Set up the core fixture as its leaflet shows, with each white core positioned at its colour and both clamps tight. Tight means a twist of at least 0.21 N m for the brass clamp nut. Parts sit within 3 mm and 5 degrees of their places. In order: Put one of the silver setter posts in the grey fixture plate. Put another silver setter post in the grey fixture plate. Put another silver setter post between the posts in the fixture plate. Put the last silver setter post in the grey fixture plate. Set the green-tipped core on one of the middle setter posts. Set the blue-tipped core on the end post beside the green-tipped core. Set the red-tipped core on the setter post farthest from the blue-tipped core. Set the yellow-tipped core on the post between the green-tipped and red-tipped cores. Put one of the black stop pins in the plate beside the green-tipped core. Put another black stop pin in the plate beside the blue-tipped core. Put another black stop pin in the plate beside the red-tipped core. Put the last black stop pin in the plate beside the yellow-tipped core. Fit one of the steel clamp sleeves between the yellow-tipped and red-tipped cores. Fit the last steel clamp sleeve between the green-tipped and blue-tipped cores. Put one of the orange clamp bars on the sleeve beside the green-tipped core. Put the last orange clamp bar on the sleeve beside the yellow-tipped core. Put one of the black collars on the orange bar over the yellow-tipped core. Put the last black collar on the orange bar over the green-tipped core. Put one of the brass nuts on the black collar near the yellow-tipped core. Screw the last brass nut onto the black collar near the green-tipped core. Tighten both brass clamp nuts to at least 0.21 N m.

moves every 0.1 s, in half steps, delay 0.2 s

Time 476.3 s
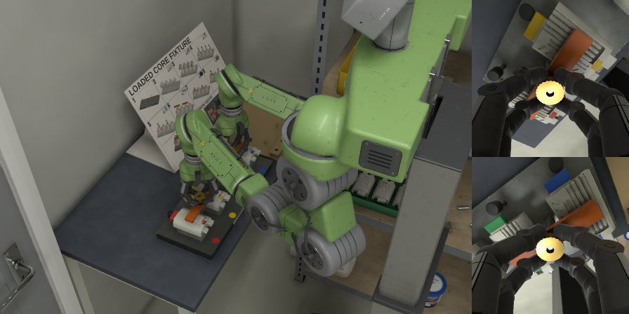C545 R495810574500600499585500553007t519489647i518512647m482512647r482488647e564755542 L472810529500600500599500510006t518511647i518489647m482487646r482513647e519752468

R500498498502578500500t500511495m500484492r500517492 L502500498500540500500t500490496i500513493m500513495r500487494
R500498498500592500500t499510495i500485492m500485492r500516492 L502500498500558500500t500484493i500520488m500521490r500479489
R500496500500602500500t499510495i500483491m500483491r500518491 L502498498500576500500t500484492i500523487m500522489r500477488
R500496500500608500500t499511494i500481490m500481490r500520489 L500498498500592500500i500522488
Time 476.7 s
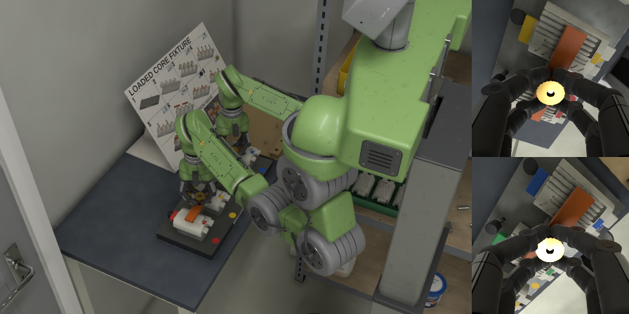C545 R495810574500600500599500514000t519493645i518507645m482507645r482492646e564757542 L472810529500600500600500491000t518509646i518492647m482490646r482510647e519753468

R500496500500608500500 L500498498500600500500m500519490
R502496500500606500500r500519490 L502496498500604500500
R502496500500608498500 L502496498500606500500
R502496500500608498500 L502498498500604500500
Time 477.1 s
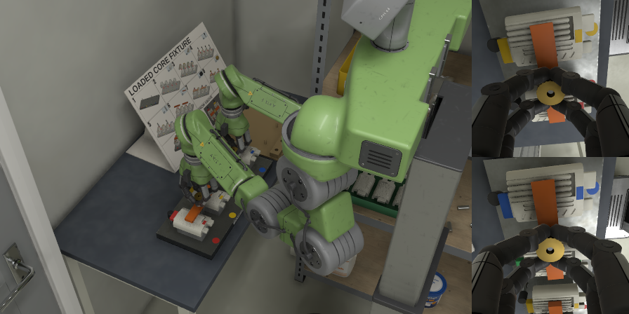C545 R495810574500600499581500442000t519494644i518507645m482506645r482493645e564761542 L472810529500600500575500434000t519506645i518493646m482493645r482508646e519755468

R502496500502606500500 L500496498500604500500
R502496500502606500500 L500496498500604500500
R502496500500606500500 L500498498500604500500
R502496500500596500500e495506503 L500496498500604500500e497520504
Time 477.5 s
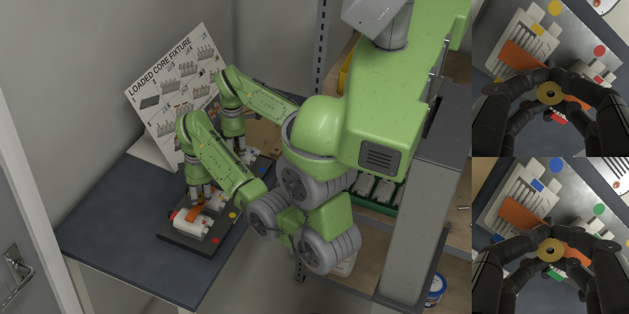C545 R494810574500600500517500402000t519494644i518507645m482506645r482493645e563765543 L472810529500600500509500400000t519506645i518493646m482493645r482508646e519758469

R502496500500582498500 L500496498500602500500
R502496500500572498500 L500496498500594500500
R502496500500566500500 L500496498500582500500
R502496498500560500500 L500496498502572500500
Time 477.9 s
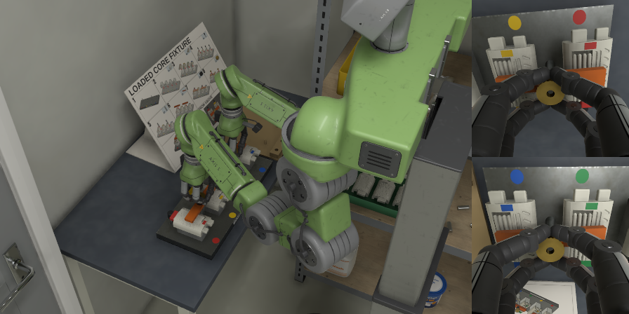C545 R494810574500600500456500410000t519494644i518507645m482506645r482493645e562768543 L472810529500600500446500416000t519506645i518493646m482493645r482508646e518762469

R502496498500558500500 L500496498502566500500
R502496498500556500500 L502496498500560500500
R502496498500552500500 L500496498500558502500
R502496498500546500500e500496502 L498496498500556502500
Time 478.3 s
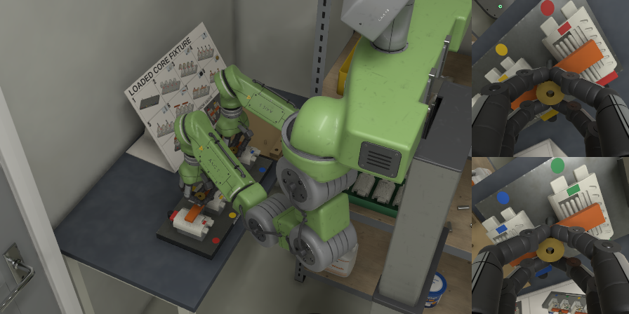C545 R494810574500600500417500444000t519494644i518507645m482506645r482493645e562770543 L472810529501600500406501465000t520505645i518493646m482494644r482508646e518764469

R502496498500540500500 L500496498502552500500
R502496498500524500500 L500496498502546500500
L500494498500538500500
L500494498500524500500
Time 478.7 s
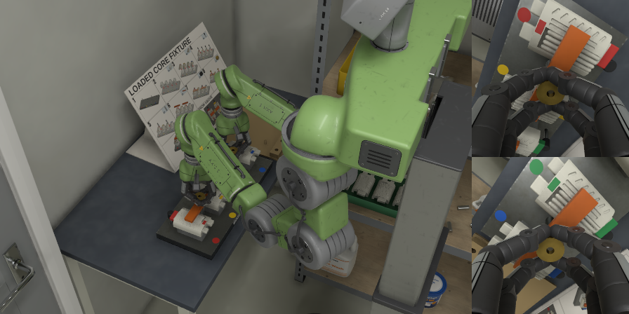C545 R494810574500600500403500475000t519494644i518506645m482506645r482493645e562770543 L472811529500600500400500505000t520501643i518493646m482498643r482505644e518765470

hold
hold
R502496498500498500500t499511494 L500494498500498502500t499492496m500513493
R502496498500496500500t499506497i500489494m500489494r500511494 L500494498500494502500t499499499i500514493m500505497r500489495
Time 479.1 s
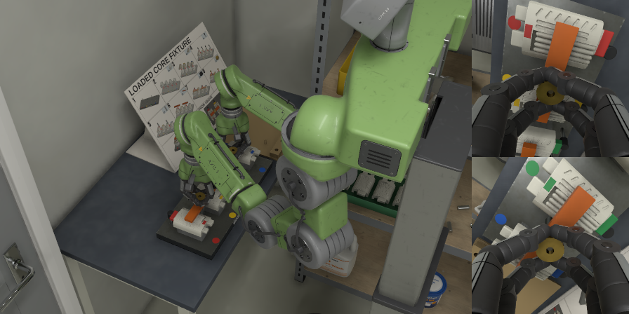C545 R494810574500600499402500479000t520494644i518506645m482506645r482493645e562770543 L472811529501600500403501524000t520500643i518493646m482499643r482505644e518766470

R502496498500492500500t499494500i500503499m500503499r500497499 L500496498500490500500t499511502i500498498m500491501r500504499
R502496498500488500500t499487502i500513501m500513501r500487501 L500496498500488500500t499519503i500487500m500482503r500514502
R502496498500488500500t499486502i500514502m500514502r500486502 L500496498500486500500t499520504i500486501m500480504r500516503
R502498498500486500500t499488502i500514502m500514502r500486502 L503496496500486500500t498517503i500486501m500480504r500516503
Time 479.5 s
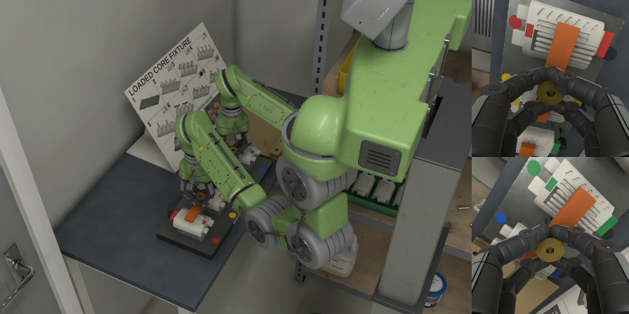C545 R494810574500600499403500476000t519492644i518508645m482508645r482492645e562770543 L472810529501600500402501520000t521502643i518492646m482497643r482506644e518766470

R502500498500484500500t500496501i500506501m500506501r500494501 L503500496500484500500t498506501i500493501m500489502r500507501e500504500
R502500498500480500500i500501500m500501500r500499500 L500500498500480500500t499500500i500498500m500498500r500501500
R500498498500466500500m500499500 L500498500500466500500i500501500m500502500
R500498498502452500500t500501500 L502498498500452500500i500502500
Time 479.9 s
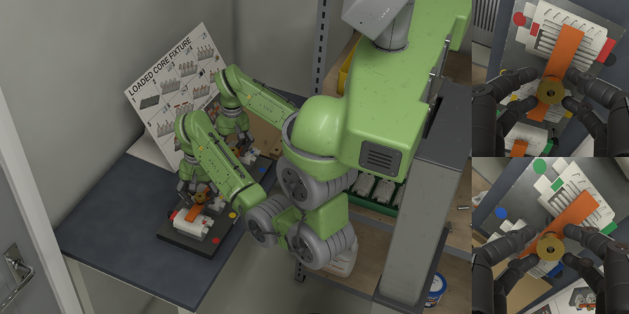C545 R495810574500600499406500467028t518478647i518522647m482521646r482478647e562770543 L472810529501600500401501512029t519523647i518478646m482478647r482522647e518766470

R502498498502454500500 L502498498500452500500m500502500
R502498498500462500500 L503500496500462500500
R502498498500478500500 L502498498500478500500
hold
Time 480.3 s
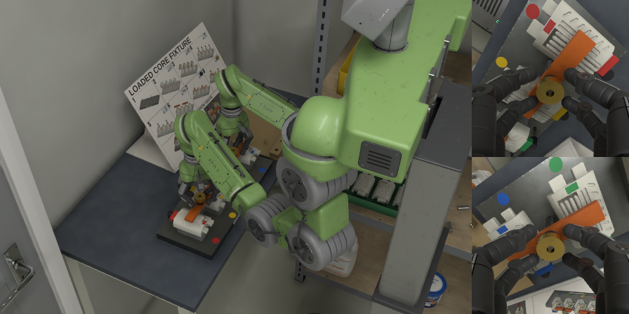C545 R494810574500600500418500443027t519479647i518521647m482521646r482479647e562769543 L472810529501600500401501484027t518522647i518478647m482478647r482522647e518764470

hold
hold
R500500498500502500500t500506500i500495500m500495500r500505500 Lt500494500i500505500m500505500r500494500
hold
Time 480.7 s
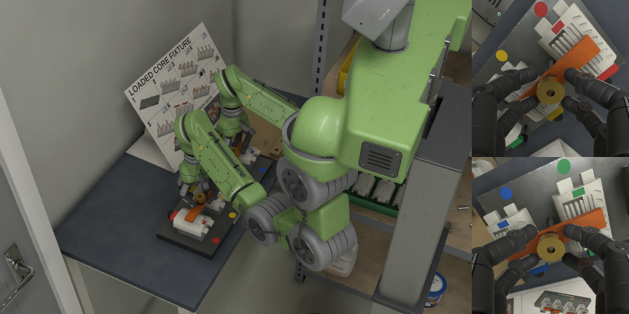C545 R495810574500600500426500433026t519479647i518521647m482521646r482479647e562768543 L472810529501600500404501471027t518522647i518479647m482479647r482521647e518764470

R502498498500502500500t500506500i500495500m500495500r500505500 L500500498502502502500t500494500i500505500m500505500r500494500
Rt500506500i500495500m500495500r500505500 Lt500494500i500505500m500506500r500494500
R502498498500502500500t500506500i500495500m500495500r500505500 L502498498500502500500t500494500i500505500m500505500r500494500
Rt500506500i500495500m500495500r500505500 Lt500494500i500505500m500506500r500494500
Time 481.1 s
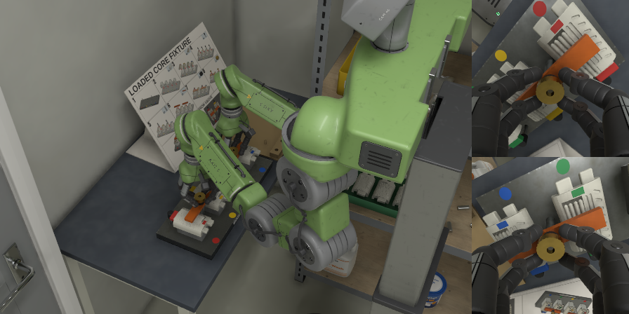C545 R495810574500600500425500433016t519485647i518517647m482517646r482483647e562768543 L472810529500600500404500472016t518516647i518483647m482483647r482516647e518764470

R500498498500502500500t500506500i500495500m500495500r500505500 L502498498500502500500t500494500i500505500m500506500r500494500
Rt500501500i500495500m500498500r500505500 L502500498500502500500t500499499i500505500m500506500r500493499
R500498498500502500500t500500499i500494500m500501500r500506500 L502500498500502500500i500506499m500501499r500493499
R502500498500504500500i500494500r500506500 L502500498500504500500t500501499i500507499
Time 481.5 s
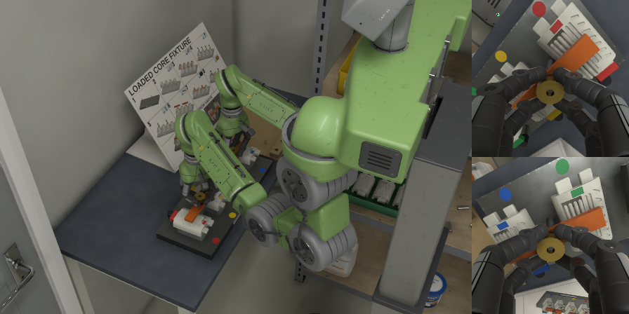C545 R495810574500600500425500434004t519491648i518511647m482512647r482489647e562768543 L472810529500600500404500473005t519510648i518489647m482489647r482510648e518764470

R502500498500506500500t500507497i500493497m500493497r500507497 L500500498500506500500t500492497i500508496m500509496r500490495
R502498498500510500500t500516493i500480489m500479490r500520489 L500498498500510500500t500483493i500520490m500523490r500478488
R500498498500516500500t500523488i500469480m500468482r500531480 L500498498500516500500t500476487i500531480m500533480r500467478
R500498498500520500500t499521488m500469482 L502498498500522500500t499477487i500533478m500534479r500465477
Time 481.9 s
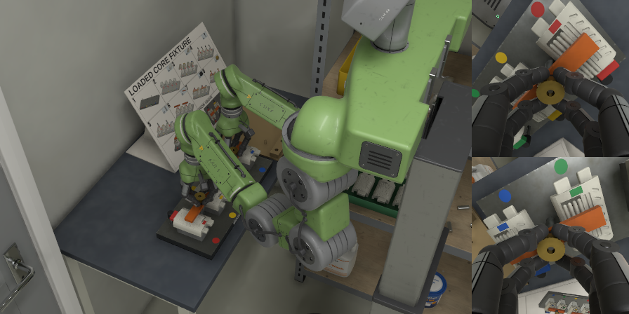C545 R495810574501600500422500437001t519492646i518509647m482511646r482492647e562768543 L472810529500600500403500476001t519509646i518491647m482491646r482508647e518764470

R502496498502526500500t499517490i500470481m500470482r500530481 L502496498500526500500t498481489i500530482m500529482r500470481
R502496498500532502500t498515491i500471481m500476485r500527483 L499494496500530502500i500530481m500529481r500474483
R502496498500534500500t498516491i500469480m500476485r500527483 L499496496502532502500t498485490i500532479m500530479r500472481
R502496498502532500500t498517490i500467478m500474483r500529481 L498496498500532500500t498484490i500533478m500531479
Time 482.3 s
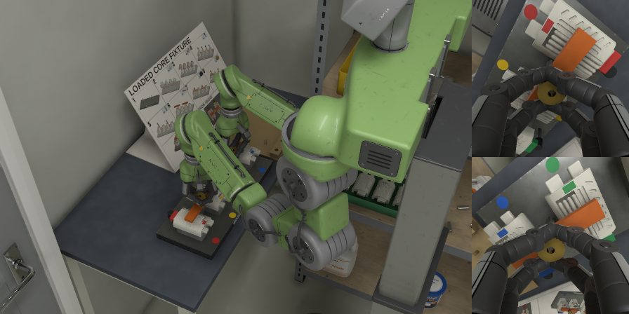C545 R495810574501600500413500450000t521500643i518507646m482502643r482497644e562769543 L472811529501600500400501493000t521500643i518492646m482496645r482502644e518765470

R500496498502522500500 L498496498500524500500
R500496498500514500500 L498496498500516502500
R502496498500512500500t497516490r500529480 L498496498500512502500
R500498498500512500500i500466477m500473482 L498496498500512500500i500535478r500469479
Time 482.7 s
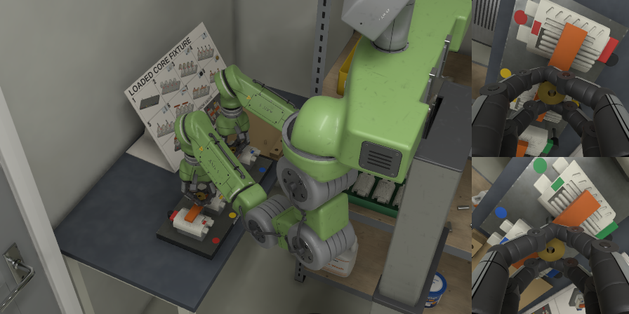C545 R495810574500600500406500467000t521502643i518507646m482503644r482497645e562770543 L472810529501600500401501511000t521499643i518491646m482497645r482504645e518766470

R500498498502512500500 L498496498500512500500m500528481
R501496496502512500500 L496496497500512502500t497485491
R500496498500512500500 L498496498500510502500r500468478
R500498498500510500500 L498496498500510500500m500528481r500467478
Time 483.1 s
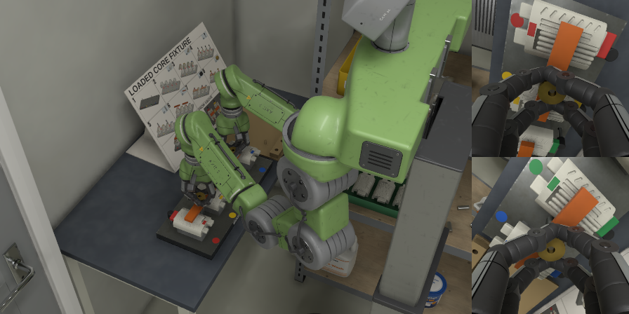C545 R495810574500600500403500474000t521502642i518508647m482503644r482498645e561770543 L472810529501600500402501519000t521499642i518491647m482499644r482505646e518766470

R501498496502512500500i500464476 L498496498500512500500i500536477
R501498496502512500500 L498496498500512500500
R500498498500512500500 L498496498500512502500
R500498498500512500500i500463475 L498496498500512502500t497485491
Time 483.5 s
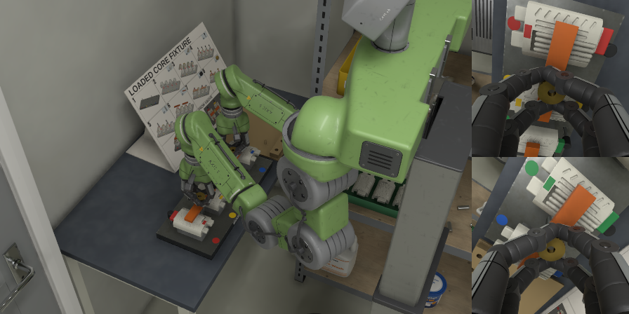C545 R495810574500600500402500482000t521502642i518509648m482503644r482498645e561771543 L472810529501600500403501526000t521498642i518490647m482499644r482506646e518766470

R500498498500520500500e500494500 L498496498500520500500
R500498498500528500500e500492500 L498496498500528500500r500466477e495508505
R500498498500532500500 L498498498500532500500r500465477
R500496498502532500500 L498498498500532500500i500537476
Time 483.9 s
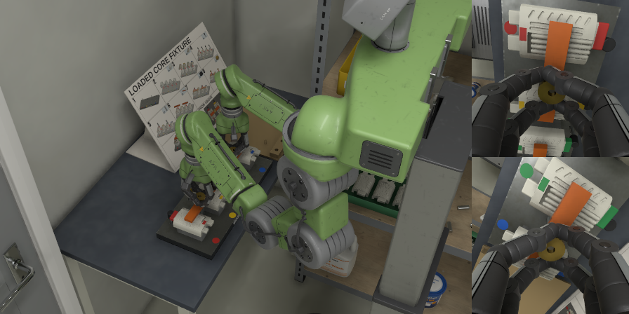C545 R495810574500600499400500494000t521502642i518509648m482503644r482498645e561771543 L472810529501600500408500538000t522498643i518490647m482500644r482506647e518766470

R500498498502534500500 L498498498500534500500m500528481r500464476
R500498498500532500500 L498498498500532502500
R500498498500526500500e500492500 L498498500500524502500
R500498498500516498500m500471481 L498496500498516500500
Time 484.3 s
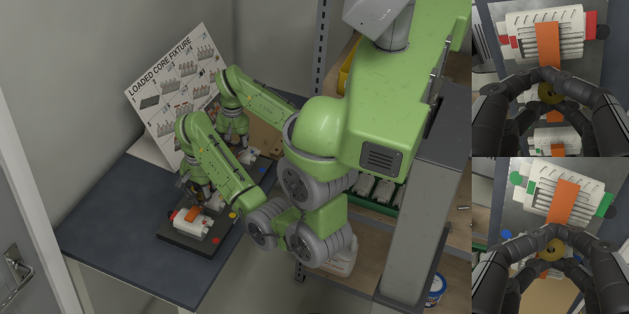C545 R495810574500600500401500514000t521502643i518509648m482504644r482499644e561771543 L472810529501600501417500556000t522497642i518490647m482500644r482507647e517768470

R503498496502512498500 L498496498500514500500i500538476
R502500498500496500500m500470480 L500500498502496500500r500463475
hold
hold
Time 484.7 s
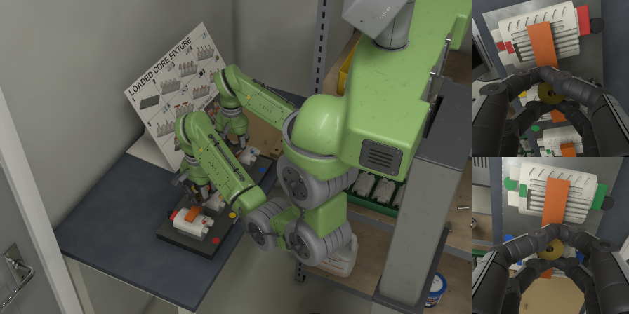C545 R494810574500600500404500528000t521503642i518509648m482505645r482499644e561770543 L472810529501600500425500566000t522496642i518490648m482500644r482508648e517768470

hold
hold
R503500496500496500500t498511493i500467478m500473482r500524484
R503500496500494500500t499498499i500483489m500488492r500508494
R503500496500490500500t499482504i500504497m500508500r500488501
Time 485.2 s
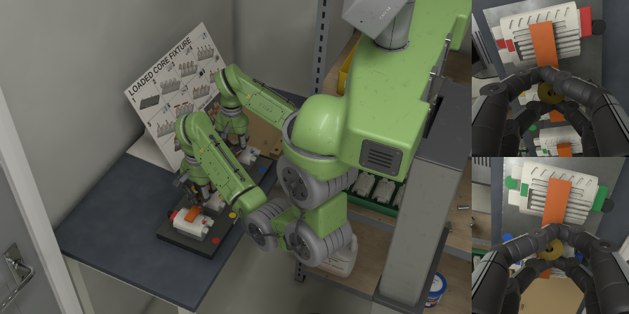C545 R494810574500600499403500524000t521503642i518509648m482506646r482499644e561770544 L472810529500600501422499563000t522497642i518490648m482501644r482507648e518768470

R503498496500488500500t498480505i500511499m500515502r500481503
R505498497500486500500t498476507m500517503r500479503
R509502496500486500500t498473507r500481503
R513504496500482500500t498471507i500503500r500484502
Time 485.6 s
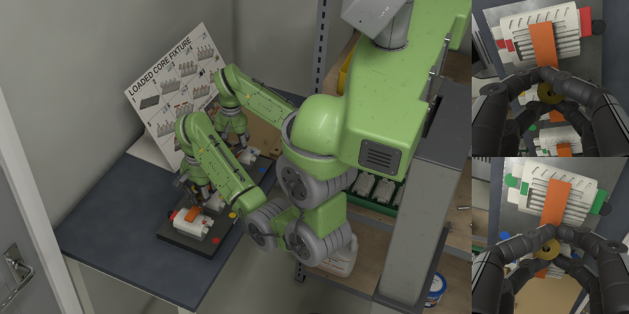C545 R493810574499600499402500518001t521498641i518516646m482514646r482490645e561770544 L472810529500600501422500563000t522496642i518490648m482500644r482507648e518768470

R508502500500478500500t497480504m500501500r500493501
R502498500500464500500t499500500r500502500 Lt496486491
R498500498500450500500t499508499r500505500 Lr500462474
R500500498502442500500
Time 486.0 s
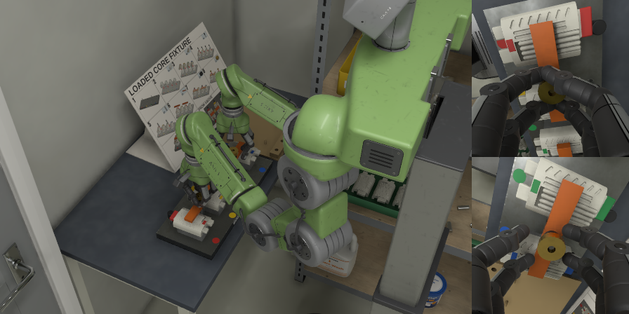C545 R495810574499600499400500507034t519471648i518520647m482521647r482473647e562769543 L472810529500600501422499563000t522497642i518490647m482500644r482508648e518768470

R500498498502440500500r500503500
R502498498500438500500t500502500
R500498498500440500500
R500498500500444500500
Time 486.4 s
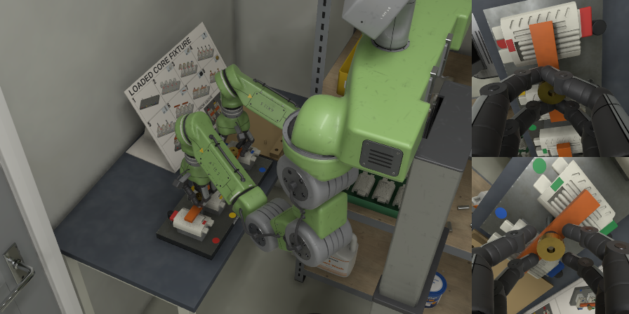C545 R495810574500600500407500462026t518478647i518521647m482521647r482478647e562768543 L472810529500600501422500562000t522497642i518490648m482501644r482508648e518768470

R500500498500452500500
R502500498500472500500
hold
hold
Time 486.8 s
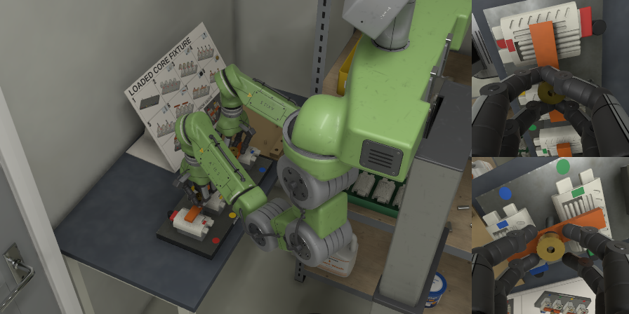C545 R495810574500600499428500431025t518479647i518521647m482521647r482479647e562766543 L472810529500600501422500562000t522497642i518490648m482501644r482507648e518768470

hold
R500498498
hold
R498498498
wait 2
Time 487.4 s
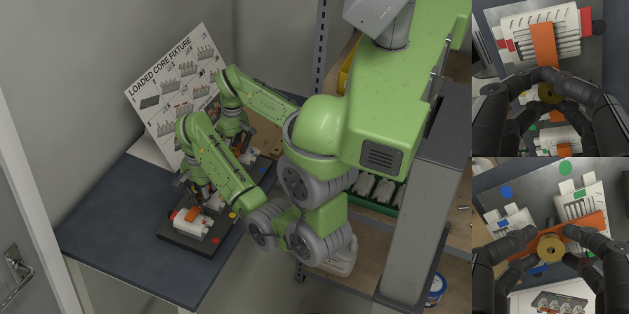C545 R495810574500600499429500430025t518479647i518521647m482521647r482479647e563766543 L472810529500600501422500562000t522497642i518490648m482501644r482507648e518768470

hold
Rt500506500i500495500m500495500r500506500 Lt498489493i500534479m500523484r500467478
Lt498503499i500517490m500506494r500485489
Rt500506500i500495500m500495500r500506500 Lt498517503i500495497m500485501r500507497
R500500498500502500500t500506500i500495500m500495500r500506500 Lt498523504i500487499m500477503r500515498
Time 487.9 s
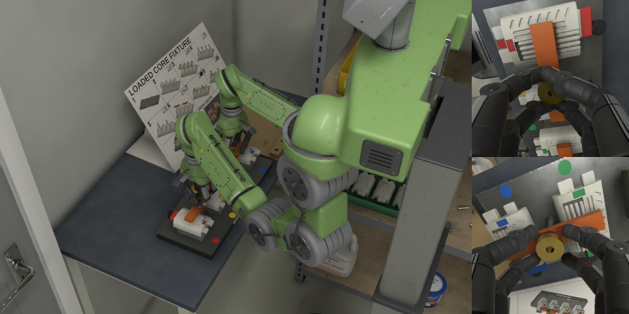C545 R494810574500600499429500430021t518482647i518519647m482519647r482481647e562766543 L472810529500600501422500562000t522497642i518490648m482500644r482508648e518768470

Rt500506500i500495500m500495500r500506500 Lt498528506m500473504r500517500
R500500500500502500500t500506500i500495500m500495500r500506500 Lt498529506m500478504r500515501
Rt500506500i500495500m500495500r500501500 Lt498511502m500493502r500505501
R502498498500502502500t500507499i500494500m500495500r500500499 Lt499499500m500501500r500500501
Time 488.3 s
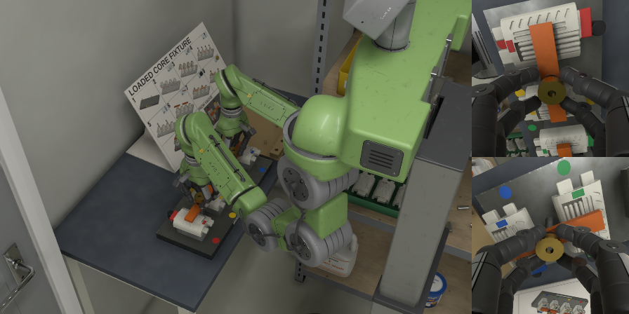C545 R494810574500600499428500431008t518489647i518513647m482513647r482488647e562766543 L472810529500600501422500563026t520521646i518479646m482479646r482522646e518768470

Ri500499499m500495500 Lr500498500
R500498498500504500500i500500499m500494499 Lt500495500r500498500
R500498498500506500500t500508496i500491496m500491496r500508497 Lt500498500m500501500
R500498498500510500500t500517491i500477489m500479488r500521490
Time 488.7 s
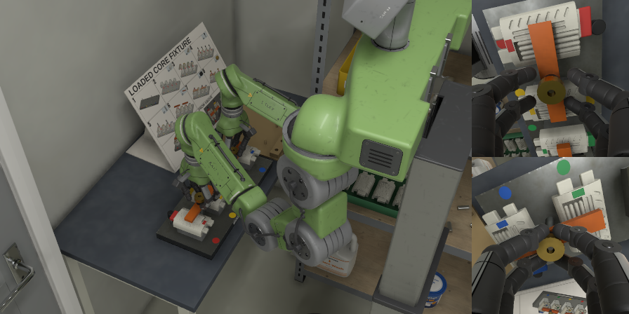C545 R495810574500600499427499432003t519492648i518510648m482510648r482488647e563766543 L472810529500600501422500563032t519525647i518477646m482476647r482524647e518768470

R500498498502516500500t500525485i500467480m500468479r500532481 L502498498
R500498500502522500500t499525485i500467479m500467478r500533480
R502496500500526500500t498518490i500472483m500472483r500527484
R502496498500530500500t497516490i500469480m500474483r500528482
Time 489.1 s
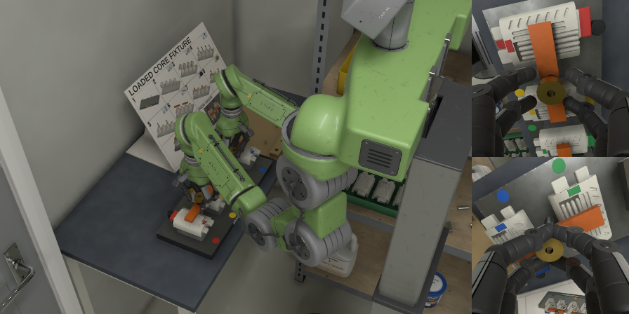C545 R494810574500600499422499437000t520498645i518506645m482506645r482493645e563767543 L472810529500600501422500563030t519523647i518477646m482477647r482523647e518768470

R502498498500532500500t497518489i500467478m500475483r500528481
R502498498500534500500
R502496498500534500500i500469479m500474483r500527482
R502496498500532500500i500468478
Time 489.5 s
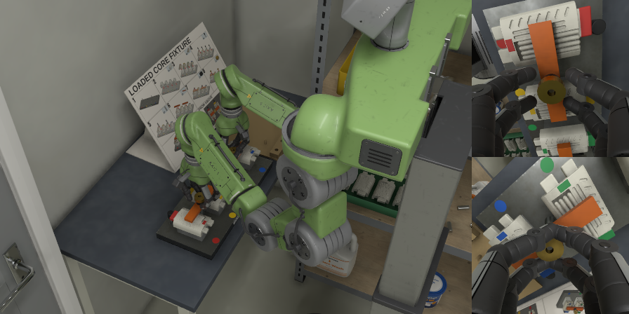C545 R494810574500600499410499457000t521502643i518506646m482502643r482497644e562768543 L472810529500600501422500563030t519523647i518477646m482477647r482523647e518768470

R502498498500532500500
R502498498500532500500
R502498498500526500500i500466477
R503498496500518500500m500471480
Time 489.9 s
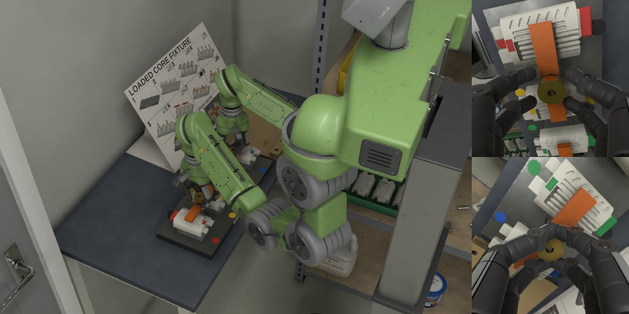C545 R494810574500600499402500478000t521502643i518507647m482503644r482498644e562769543 L472810529500600501422500563030t519523647i518477646m482477647r482523647e518768470

R505500497502512500500
R505500497500510500500
R505500495500510498500i500463475
R505500497500512498500
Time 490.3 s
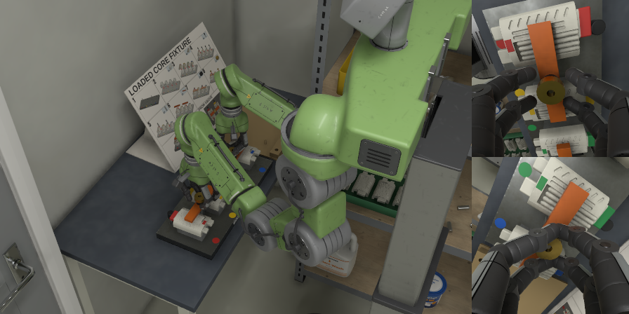C545 R494810574499600499400499490000t521504642i518510648m482505645r482498643e562769543 L472810529500600501422500563030t519523647i518477646m482477647r482523647e518768470

R505500497500520500500r500525483
R505500497500526500500
R505500497500530500500m500468479
R505500497500532500500
